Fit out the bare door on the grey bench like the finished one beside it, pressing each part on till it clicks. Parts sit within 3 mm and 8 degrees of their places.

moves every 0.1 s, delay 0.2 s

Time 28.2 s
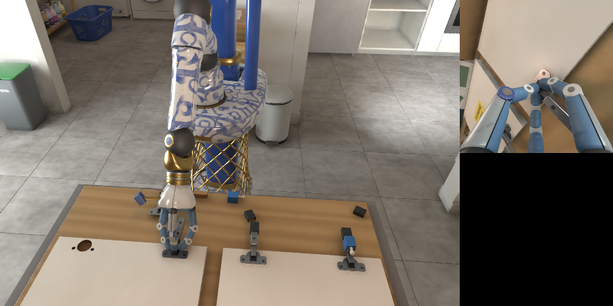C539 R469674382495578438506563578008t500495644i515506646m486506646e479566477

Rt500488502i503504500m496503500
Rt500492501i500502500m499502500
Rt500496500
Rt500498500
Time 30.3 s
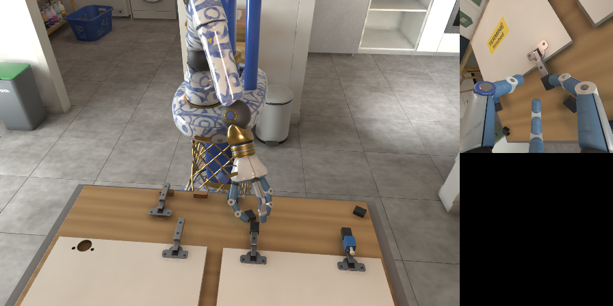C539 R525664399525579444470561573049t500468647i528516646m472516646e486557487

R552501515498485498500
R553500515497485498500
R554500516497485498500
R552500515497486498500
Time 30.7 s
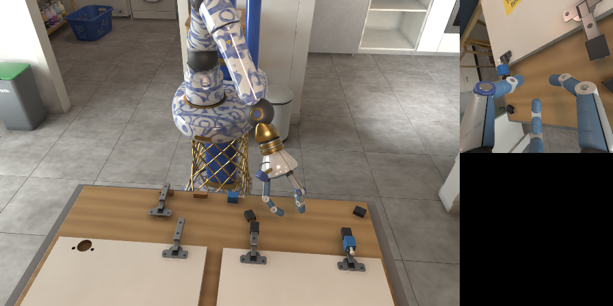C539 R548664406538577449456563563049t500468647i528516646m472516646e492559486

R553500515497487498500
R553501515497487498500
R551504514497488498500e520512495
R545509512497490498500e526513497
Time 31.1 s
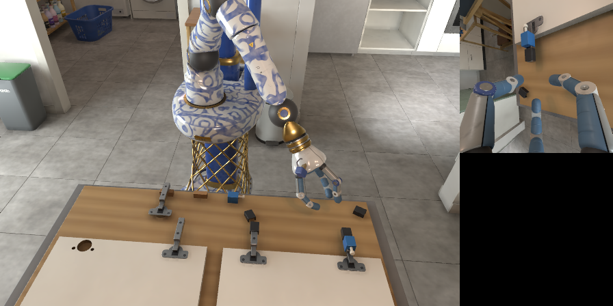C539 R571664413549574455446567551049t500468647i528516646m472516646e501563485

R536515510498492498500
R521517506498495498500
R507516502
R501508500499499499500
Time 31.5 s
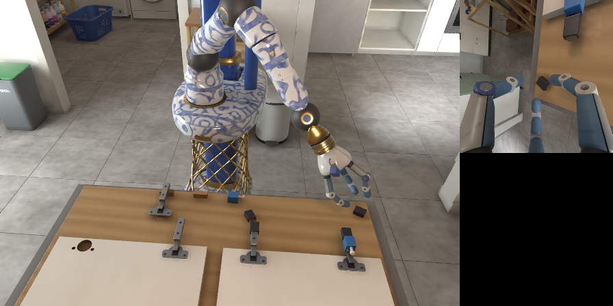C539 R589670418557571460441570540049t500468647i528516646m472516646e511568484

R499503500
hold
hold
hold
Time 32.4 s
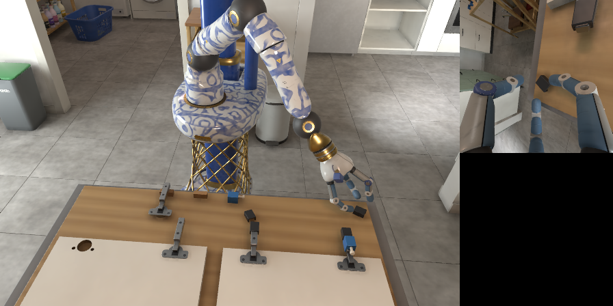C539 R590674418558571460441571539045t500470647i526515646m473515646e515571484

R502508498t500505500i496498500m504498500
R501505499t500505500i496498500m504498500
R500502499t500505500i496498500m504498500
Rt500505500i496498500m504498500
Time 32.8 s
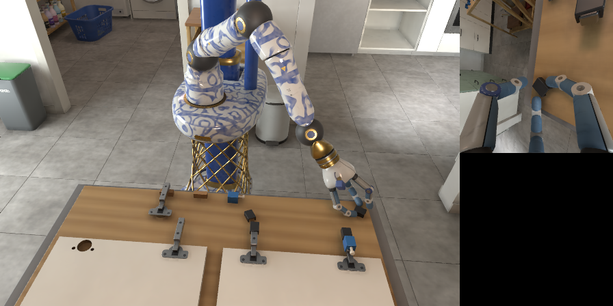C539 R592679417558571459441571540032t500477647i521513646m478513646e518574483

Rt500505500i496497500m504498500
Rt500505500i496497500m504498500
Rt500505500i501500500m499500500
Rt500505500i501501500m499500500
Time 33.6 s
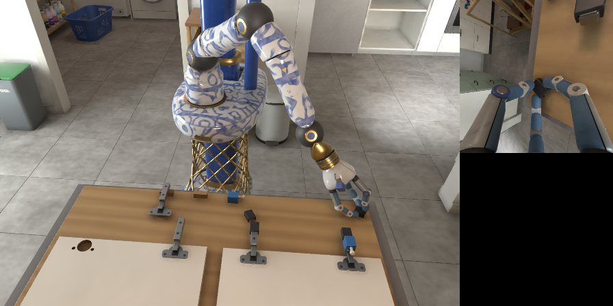C539 R592679417558571459441571540021t500489647i519511647m480511647e518574483

Rt500501499i497499499m503499499
Rt500504497i492496497m508496497
Rt500503500i495497500m505498500
Rt500502500i497499499m503499499
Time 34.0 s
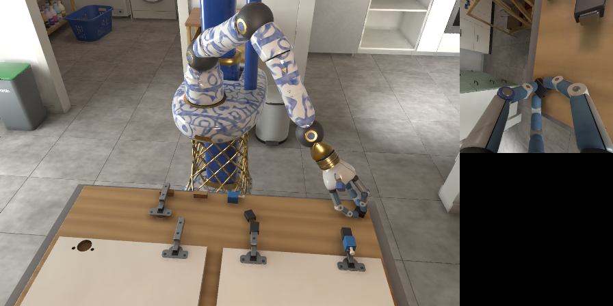C539 R592679417558571459441571540015t500494646i518510646m482510646e518574483

Rt500504498i492497496m507497496
Rt500507495i487494493m512494493
R500498500
R500490501t500505497
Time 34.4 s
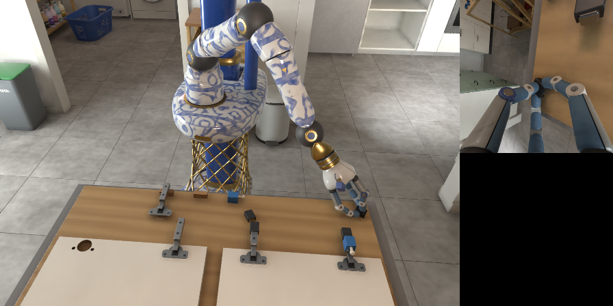C539 R592679417558571459441571540011t500497645i517508646m482508646e518574483

R497481501500501501500m512496495
R485474499501504501500
R473471497501508501500i488496494
R459477496501510501500m512497495
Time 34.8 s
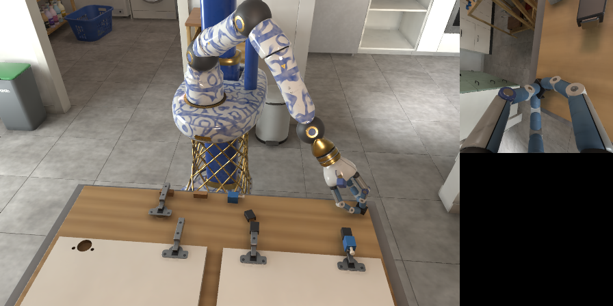C539 R590672417556571458442570541010t500498644i517507646m483508645e514569485

R451488496501512502500
R447496495501513502500i488497495
R447499495501513501500t500504498
R446500494500514501500
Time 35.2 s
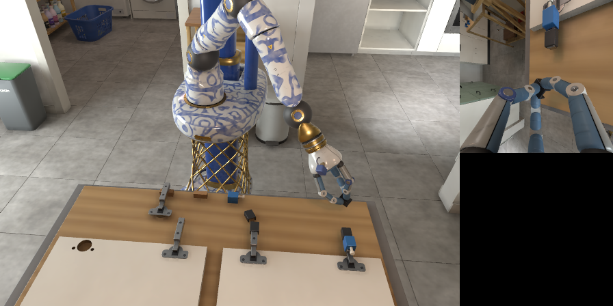C539 R573666415549572451447569550010t500498644i517507646m483508645e510560492

R446500494500515501500
R448500495499515501500
R446500495499515501500
R447500494499515501500
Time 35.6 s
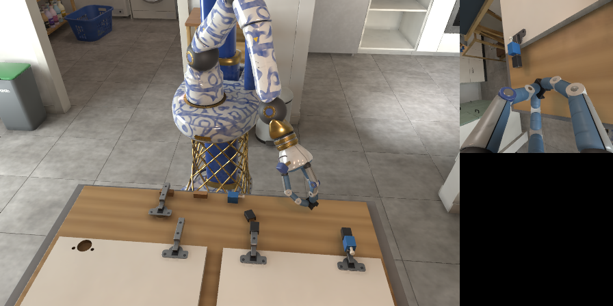C539 R551666412538573443458568560010t500498644i517508646m483508645e510556497

R447500494499516501500
R447500495498516500500
R446500495498515500500e498500500
R448500495497514500500m513497495e496501497
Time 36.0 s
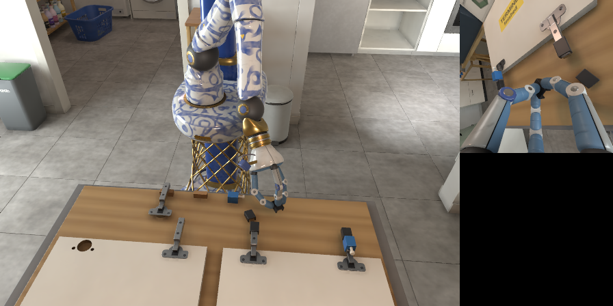C539 R527666409524572435472569566010t500498644i517508646m483508645e510555499

R448500495497514500500i487497495
R448500495497514500500
R447500494497514500500
R446501494497513500500t500503498i487497494
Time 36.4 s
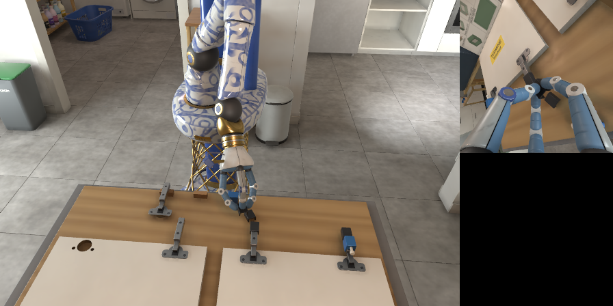C539 R502666406509569428488572568010t500498644i517508646m483509646e508555497

R448500495497512499500
R454500496497510499500
R460500496497508500500
R471500497498505500500
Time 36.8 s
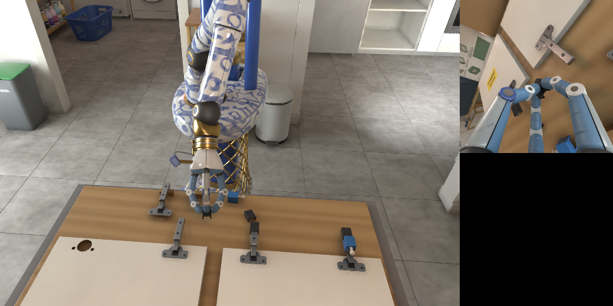C539 R480666404498566425500575566010t500498644i517508646m483509646e504557492

R481500498t500503499
R490500499
R496500500500501500500i486498494
hold
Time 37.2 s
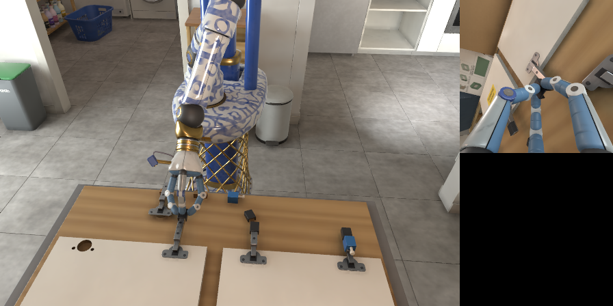C539 R471666402494565424503576564010t500498644i517508646m483509646e501558489

Rm514497494
Ri487497494
hold
hold
R500501499498500500500t500502499
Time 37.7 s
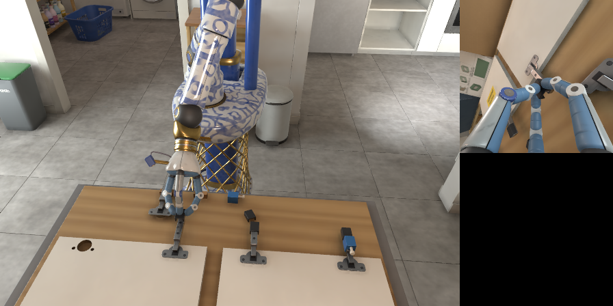C539 R471666403494565424504576564010t500499644i517509646m483509646e501559489

R500503498495500500500
R500504498494500500500
R499504498494500500500
R499505499496500499500
R500506500497500500500i486497494
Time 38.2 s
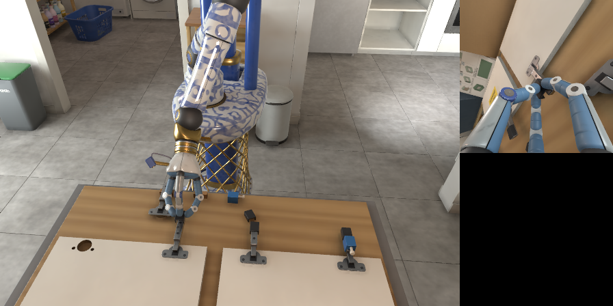C539 R471667402494560420504580560010t500499644i517508646m483509646e504562487

R500505500
R500505500
R500506500
R500506500
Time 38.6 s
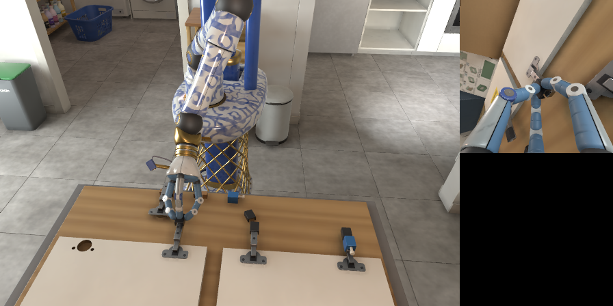C539 R471669401494557418504582557010t500499644i516509646m483509646e505565484

R500505500m514497494
R500504500
Rt500501499
hold
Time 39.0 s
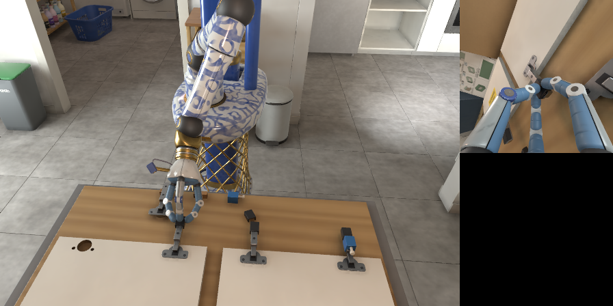C539 R471672401494557418504582557010t500499644i516508646m483509646e506567483

hold
R500503500
R500506501
R500508502i486498494m514498494
R500510502
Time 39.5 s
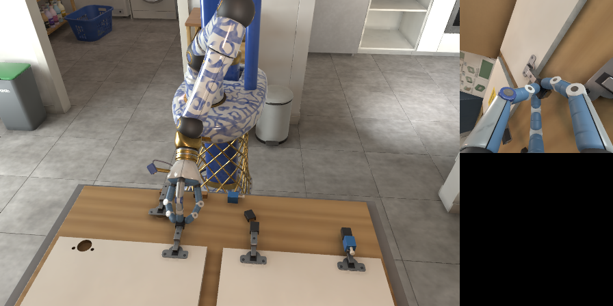C539 R471673402494556418504583556011t500497645i516507646m483508645e506568482

R500511501
R499511501t500508496i489497495m511497495
hold
hold
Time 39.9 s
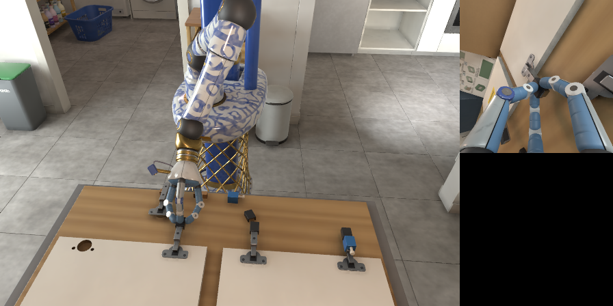C539 R471674402494556417504583555011t500494646i516505645m483505645e507569481

R499506500
R499503499
R499501498e494496501
R499499498e494495501
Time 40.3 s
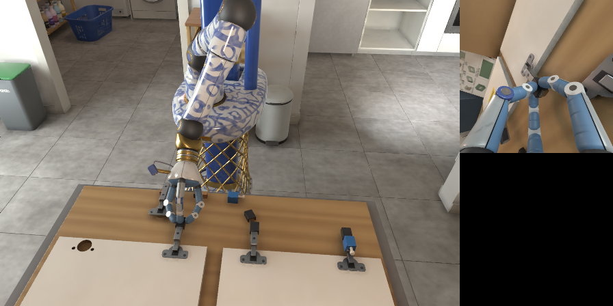C539 R471673402494556417504583556011t500494646i516504645m482504645e507569482

R499499499e497497501
R500499499t500506497i489497495m512497495e499498501
Rt500505498m512496495e499499500
Ri488496494
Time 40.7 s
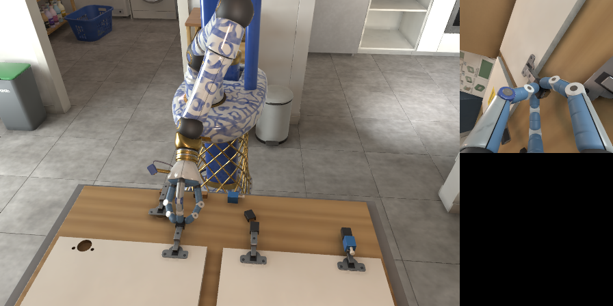C539 R471673402494557418504582557010t500497644i517506645m482507645e505567482

R499500500t500504498
Rm513495494
Rt500503498i491497496m510496496
Rt500501500i497499499m503499499
Rt500499500i501500500m499500500
Rt500499500i501501500m499501500
Rt500498500i502501500m499501500
Rt500497500i502501500m499501500
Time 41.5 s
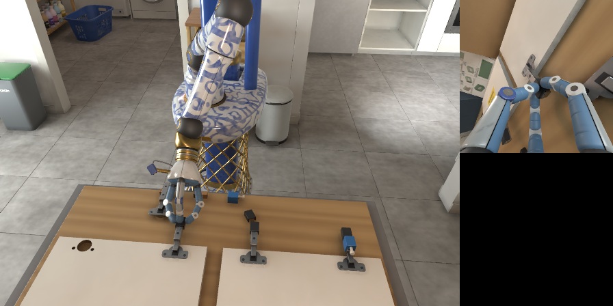C539 R471673402494557418504582557015t500495645i518507646m480508646e505567482

Rt500491501i505503500m496503500
Rt500479501i509507501m489509500
Ri507507501m491508500
Ri503504501m496505501
Ri499501500m501501500
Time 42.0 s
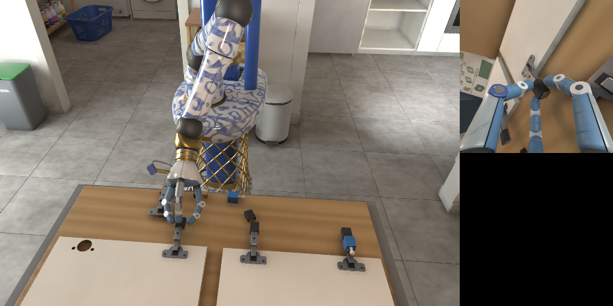C539 R471673401494557418504582557041t500476646i526514647m471515646e505567482

Rt500499501i498499500m503499501
Ri497499500m504498500
Rm504498500
hold
R500498500t500502500i498499500m502499500
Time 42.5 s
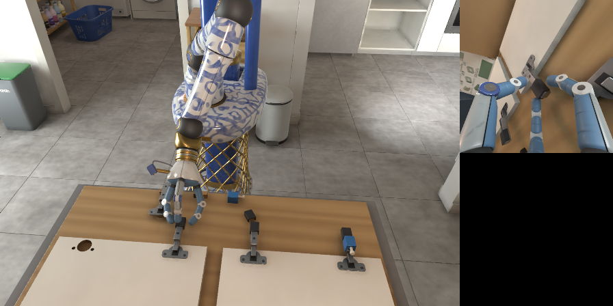C539 R471673401494557418504582557039t500474647i523513647m475514647e505567482

R500491500t500503499i497499499m502499499
R498483503501500499500t500506498i493496498m507496498
R491477512503500499500t500501500i499499500m501499500
R481476522506500500500t500498501i501501501m500500501
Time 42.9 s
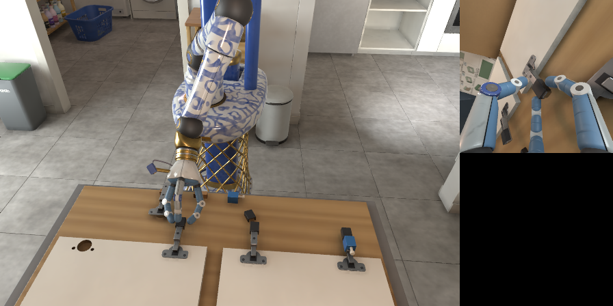C539 R471669402494557418505582557031t500477646i520512646m478513646e504564485

R474484530509500500500t500497501m499501501
R470495534510500500500
R474507530509500500500i501500500
R481515523507500500500
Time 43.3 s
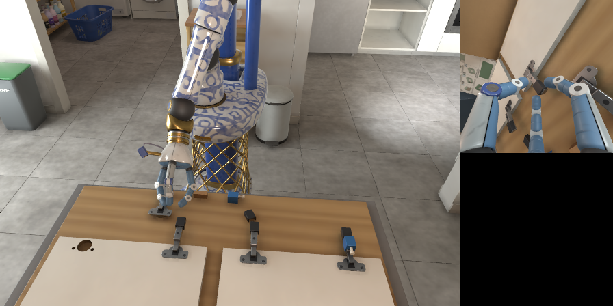C539 R460663413494566425504575565033t500475647i521512647m479512646e493553494

R489517512505500500500
R495515505
R500508501
hold
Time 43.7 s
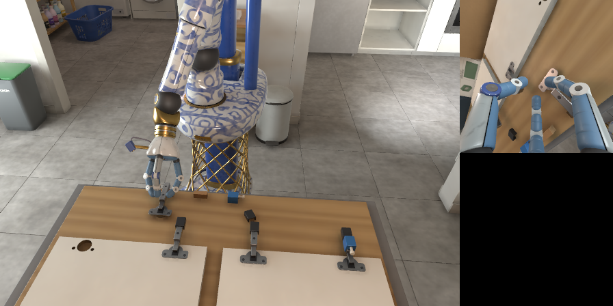C539 R454669420494571430504571571033t500475647i521512647m479512646e490554491

R500500500
hold
hold
hold
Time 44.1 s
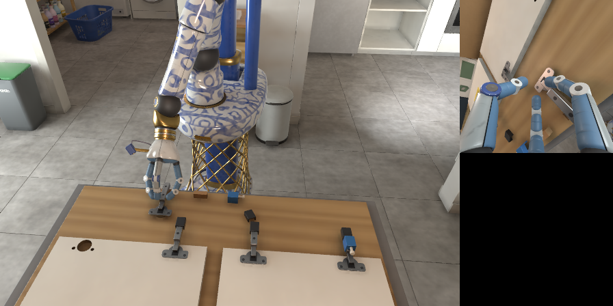C539 R455670420494571430504571571033t500475647i521512647m479512646e490555491

R499507497501500500500t500503500i497499500m502499500
R498513494t500505500i496498500m504498500
R498515493t500505500i496498500m504498500
R499512495t500505500i496497500m504497500
